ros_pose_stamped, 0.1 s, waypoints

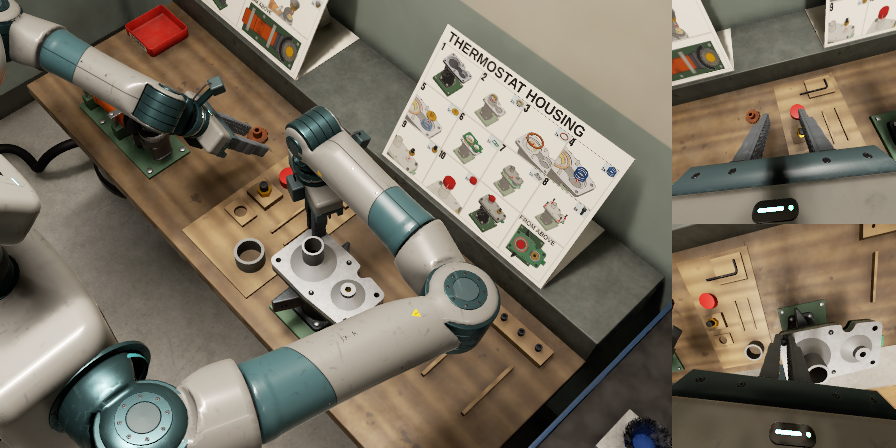R 540 -23 1030, 0 1 -100, -38 -93 0, 12. L 606 230 990, 62 -10 -78, -16 -99 1, 54. Base. Camera 32 -588 2234, 38 38 -84, 71 -70 0
right_pose: {position: {x: 0.5397, y: -0.0233, z: 1.0298}, orientation: {x: -0.981, y: 0.192, z: 0.002, w: 0.003}}
right_gripper: {position: 0.0118}
left_pose: {position: {x: 0.6064, y: 0.2304, z: 0.9900}, orientation: {x: 0.940, y: -0.072, z: 0.333, w: 0.030}}
left_gripper: {position: 0.0535}
base: {forward: 0.0000, left: 0.0000, turn_left: 0.000}

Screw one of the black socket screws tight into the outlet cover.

right_pose: {position: {x: 0.5383, y: -0.0239, z: 1.0302}, orientation: {x: -0.893, y: 0.450, z: 0.002, w: 0.002}}
right_gripper: {position: 0.0218}
left_pose: {position: {x: 0.6063, y: 0.2301, z: 0.9897}, orientation: {x: 0.939, y: -0.077, z: 0.334, w: 0.030}}
left_gripper: {position: 0.0545}
base: {forward: 0.0001, left: 0.0006, turn_left: 0.000}
